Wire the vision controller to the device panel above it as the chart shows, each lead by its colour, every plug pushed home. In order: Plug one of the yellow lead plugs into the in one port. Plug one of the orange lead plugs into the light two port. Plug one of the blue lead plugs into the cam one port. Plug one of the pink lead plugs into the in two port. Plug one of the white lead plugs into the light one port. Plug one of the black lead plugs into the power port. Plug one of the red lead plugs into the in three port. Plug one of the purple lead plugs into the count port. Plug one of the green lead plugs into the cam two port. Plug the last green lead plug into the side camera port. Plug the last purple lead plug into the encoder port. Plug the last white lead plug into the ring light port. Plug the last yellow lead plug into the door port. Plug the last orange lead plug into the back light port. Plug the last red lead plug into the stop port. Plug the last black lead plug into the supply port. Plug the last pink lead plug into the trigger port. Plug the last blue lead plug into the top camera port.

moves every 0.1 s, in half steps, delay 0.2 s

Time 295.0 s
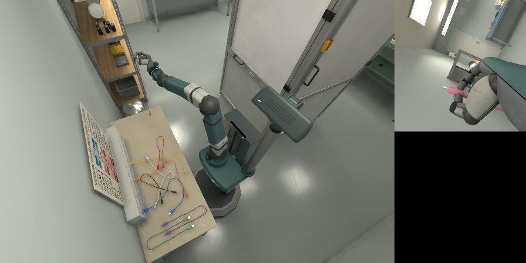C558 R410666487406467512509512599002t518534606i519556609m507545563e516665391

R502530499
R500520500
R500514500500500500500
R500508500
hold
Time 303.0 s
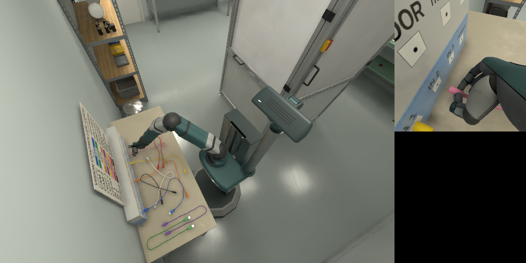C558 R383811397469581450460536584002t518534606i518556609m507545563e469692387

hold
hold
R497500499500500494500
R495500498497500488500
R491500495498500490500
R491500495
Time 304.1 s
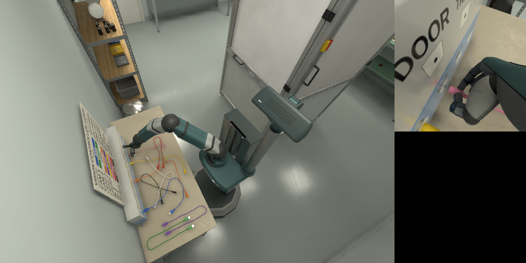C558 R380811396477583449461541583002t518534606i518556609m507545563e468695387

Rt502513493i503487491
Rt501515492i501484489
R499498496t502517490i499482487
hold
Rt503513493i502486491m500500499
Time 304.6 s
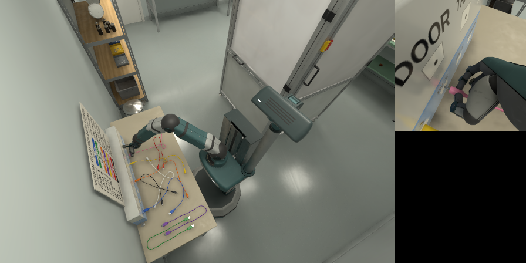C558 R380811395477583449461541583001t517535606i519556609m507545563e467695387

Rt503510495i502489493
hold
R495500498t502511494i500487491
R491500493500502500500t502514493i498485490m500500501
R489500489500500500500t503516492i498483488
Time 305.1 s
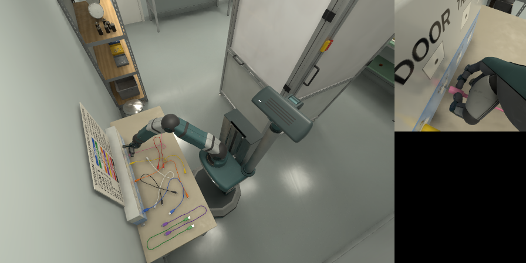C558 R380811396477583449461541583002t518534607i525557609m507545562e467695387

R487500490t504518490i502482487
R486500493500498500500t504520488i504481486
R487500494t504521487i504480485
hold
hold
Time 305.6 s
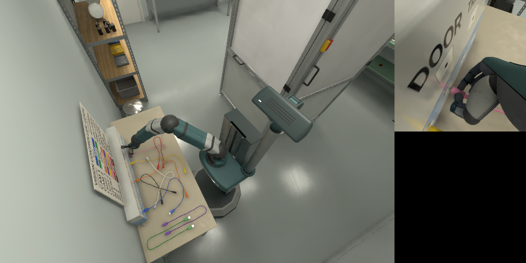C558 R378811394477582448461541582001t517535606i519556609m507545563e466696386

R493500494i504480485
hold
R491500495
R490500496
R489500494500498500500
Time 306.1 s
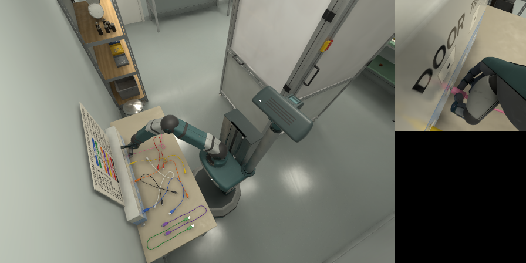C558 R378811394477582448461542582001t516535606i519557609m507545563e466696386

hold
hold
R495500498
R499500498
R500500500500500500500
R500500500
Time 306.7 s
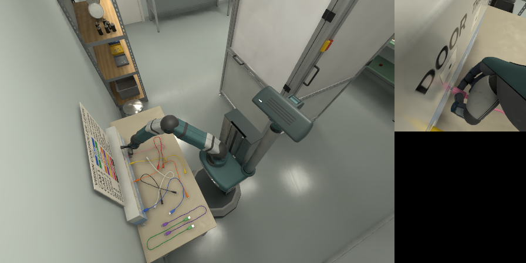C558 R377811394477582448461541582001t516535606i519557609m507545563e466696386

hold
hold
Rt503511494i502489493
Rt500501500i500499500
Rt500498500i500502500
Rt500495500i500504500
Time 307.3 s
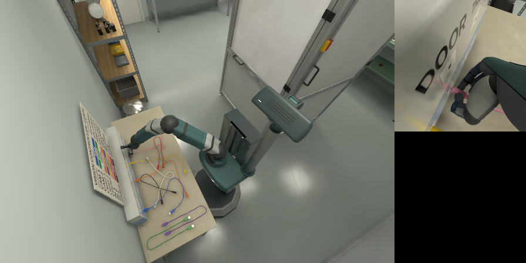C558 R377811394477582448461541582001t516535606i518557609m507545563e466696386

Rt500490500i499512499m500499503
Rt500489500i498515498m500499506
Rt501494501i499509499m500500506
Rt501499500i500502500m500500506
Ri500498500m500499505
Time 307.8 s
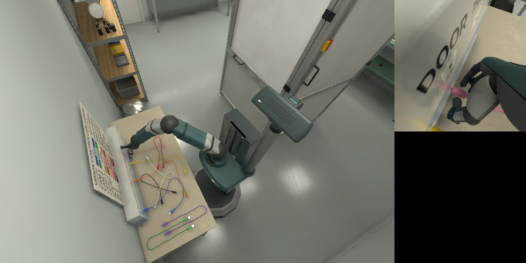C558 R377811394477582448461541582019t516524606i517571607m507544568e466696386

Rm500499504
R503500501
hold
R501498502
R501494502
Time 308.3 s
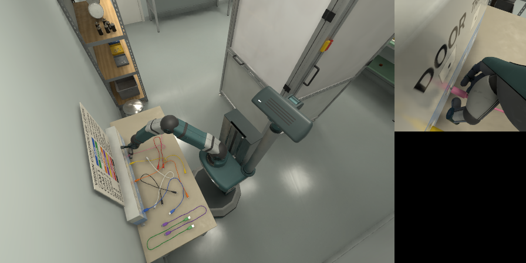C558 R378811394477582448461541582017t517525606i517570608m507543574e466696386

R505486507500502500500m500500501
R512474513
R513468516500504500500
R512470514
R508480510500502500500
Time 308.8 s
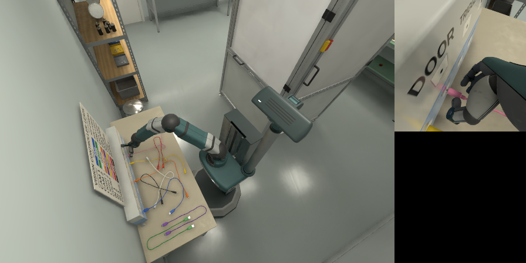C558 R380806396476582448463541583017t517525606i517570608m507543574e469692387

hold
hold
hold
R503514497501502508500t501505500i501495500
R507526495503504518500
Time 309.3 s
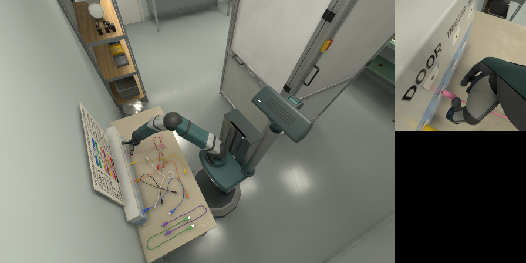C558 R380804398476582449464541583017t517525606i517570608m507543574e471691387

R508532493503504523500i501495500
R506530493502504521500i500496500
R504524494502502516500t500501500
R503516497501502513500t500502500
Rt499499499i500498499
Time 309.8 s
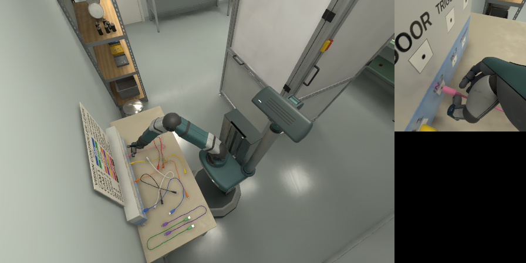C558 R381811396461578451459533585008t518530606i518563608m507543574e469692387

R502502499t500503498i501495498m500500498
Rt500501500i500499500m499500500
Rt500503499i500498499m500500498
Rt500503501i500497501m500500501
Rt500504501
Ri500496501
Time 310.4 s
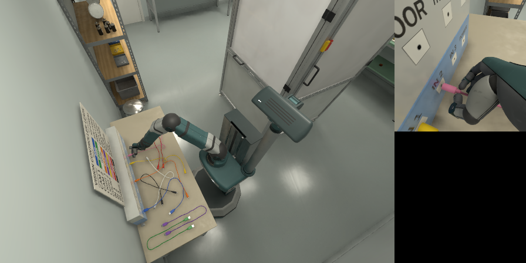C558 R382812396458577451459532585003t517533605i518559607m506543573e469693387

Rt500503500i500496500
Rt500498500i501495500
Rt500501499i500498499
Rt501505497i501495497m500500498
Rt501509496i501493495m500500497
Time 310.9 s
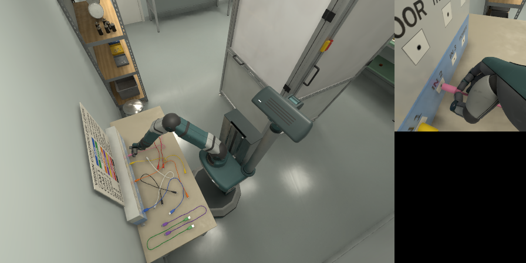C558 R382812396458577451459532585000t517535607i519554608m506543574e469693387

Rt501505498i501495498m500500497
R497500499t500503499i501496498m500500497
R496500500m500500497
R493500499t501505498i501495498m500500497
R492498497t501506497i501494497m500500497
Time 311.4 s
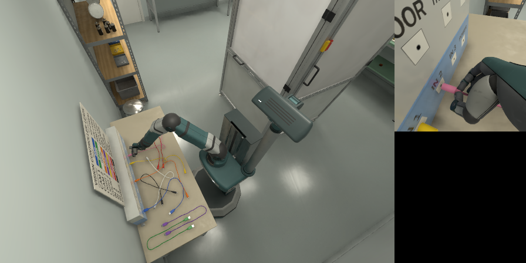C558 R382812396458577451459532585000t518536606i519554608m507543570e469693387

R489498494t501507497m500500497
R484500491t501508496i501493496m500500497
R481500490500500500500i502492496m500500497
R483502490499500498500t501509496m500501498
Rm500501498
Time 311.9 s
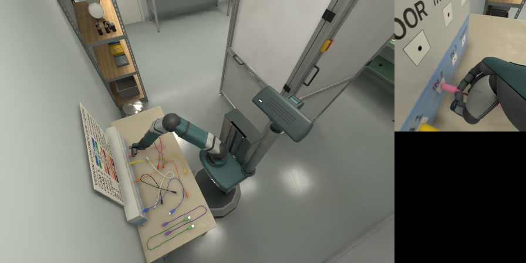C558 R381812395458576451459533585000t518537605i519554607m507543565e468694386

R481498490i500491496
R487496494
R493496499
R493498499503498501500
R493500499
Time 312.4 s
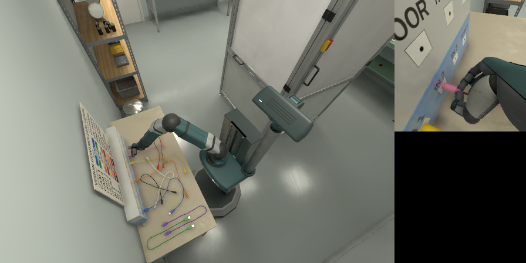C558 R381812395459576450460534585000t517538605i519554607m507544563e469693386

R493500499
hold
R493500499t501507496m500501500
Rt501503498i501497498m500500502
Rt500494501i499507500m500499507
Rt499490500i498514501m500499509
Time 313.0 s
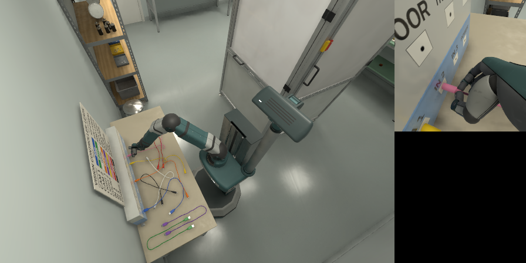C558 R381812395459576451460533585000t518537605i519554607m507545563e468693386

Rt500488502i498515501m500499504
Rt500491502m500500502
Rt500496500i500503500m500500504
hold
hold
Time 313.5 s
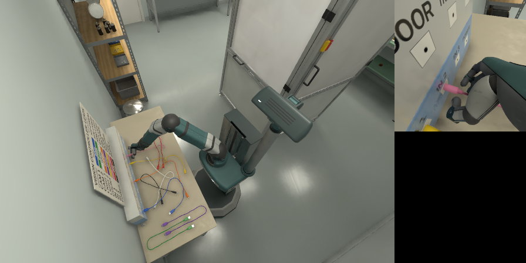C558 R380812395459577451459533585017t517525607i517570607m507543572e468694386

Rm499500501
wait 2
R502500499
Rm500501500
hold
R501500502
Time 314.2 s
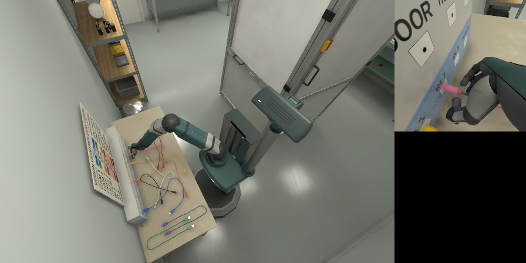C558 R380812395459577451459533585017t517525606i517570607m506544574e468693386

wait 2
R502500499
hold
Rm500499500
hold
Rm501499500
hold
R502498499
R503498501
R503496503500502500500
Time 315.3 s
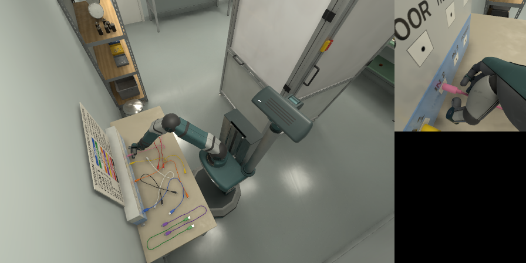C558 R381812395459577451459533585017t517525606i517570607m507543574e469693386

R507484508m500501500
R513472512500504500500
R514466514
R512470513500504500500
R507482508
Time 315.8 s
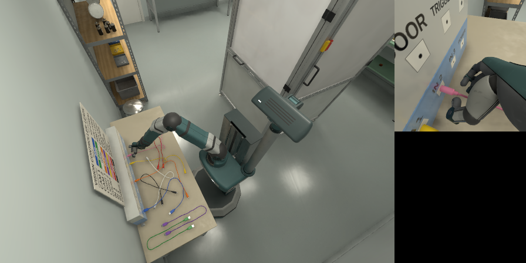C558 R383807397458576451461533586017t517525606i517570607m507544574e472689387

R503494503
hold
hold
R510486483500496500500
R522470463500494500500
